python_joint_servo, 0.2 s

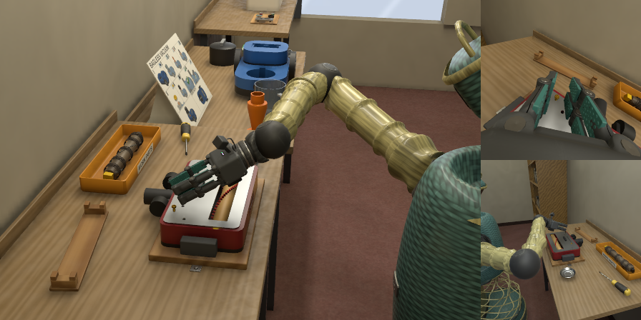R joints 111 57 85 137 47 61 74, 680 -94 93, 84 34 -42, 38 -93 0, 26. Torso joints 403. Camera 432 1051 744, 9 -89 -44, -99 -11 2
arm.servo_j([1.942, 0.994, 1.488, 2.386, 0.819, 1.065, 1.291])
arm.gripper.move(0.026)
torso.move(0.403)

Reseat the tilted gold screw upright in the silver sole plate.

arm.servo_j([1.987, 0.995, 1.503, 2.375, 0.887, 1.071, 1.265])
